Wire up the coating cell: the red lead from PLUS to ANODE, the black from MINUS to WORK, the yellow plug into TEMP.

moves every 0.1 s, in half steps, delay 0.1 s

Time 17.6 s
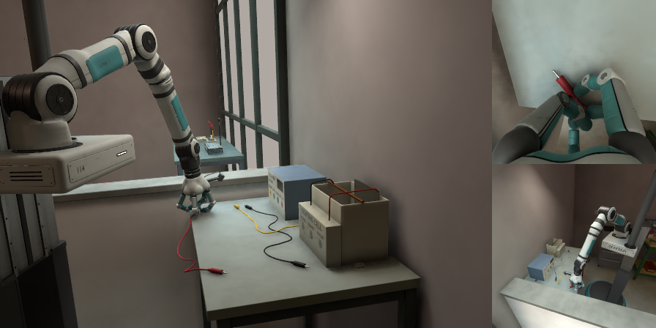C511 R453614597510599512436516425039t500528600i512496630m516522608r484522608l487496630e422466540

Ri494502499l506502500
Ri495502500l506502500
Ri494502500
Ri494501499l507501498
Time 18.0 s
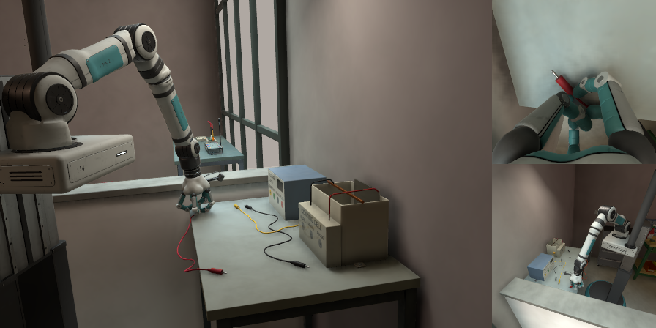C511 R453614598511599512436516425039t500528600i509498632m516522608r484522608l492498632e422466540

Ri493501498
Rl507500497
Ri493500496
hold
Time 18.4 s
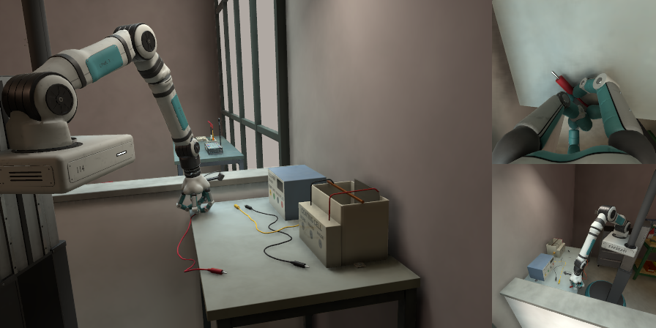C511 R453614598511599512436516425039t500528600i508499634m516522608r484522608l492499633e422466540

hold
R498498496
R500492496
R502484496502502500500
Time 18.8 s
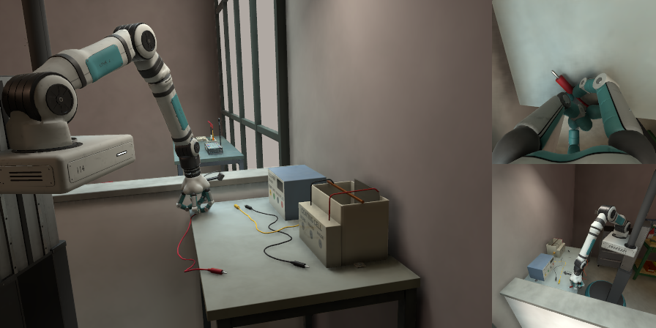C511 R452613597511599512436516425039t500528600i508498634m516522608r484522608l492498634e422465540

R506474494
R516470488502504498500
R527470477500508498500
R549476462498518498500
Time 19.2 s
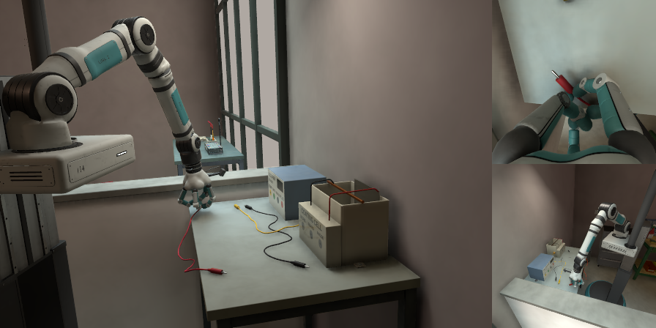C511 R455608596512598513434518427039t500528600i508498634m516522608r484522608l492498634e422461538

R570484450498526498500
R582492443498532496500
R584496439496534494500
R582498439496534492500
